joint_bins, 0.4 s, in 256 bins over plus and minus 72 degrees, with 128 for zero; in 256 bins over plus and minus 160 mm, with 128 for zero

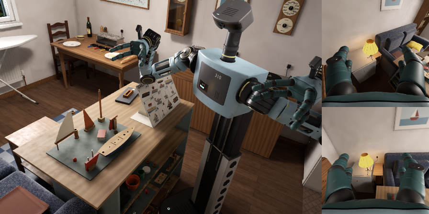R joints 42 37 -6 138 -126 72 -66, 485 -125 602, 81 58 -12, 57 -82 -6, 112, tips 19 -66 131, 19 66 131, -19 66 131, -19 -66 131. L joints 117 126 -51 133 -65 73 -79, 307 410 645, 94 -10 -33, -9 -100 3, 112, tips 19 66 131, 19 -66 131, -19 -66 131, -19 66 131. Torso joints 926. Base. Camera 823 668 924, -46 -70 -54, -86 50 8

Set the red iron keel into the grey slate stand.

128 128 128 128 128 128 128 255 128 128 128 128 128 128 128 128 128 128 128 128 128 128 128 128 128 128 128 255 128 128 128 128 128 128 128 128 128 128 128 128 128 140 133 128
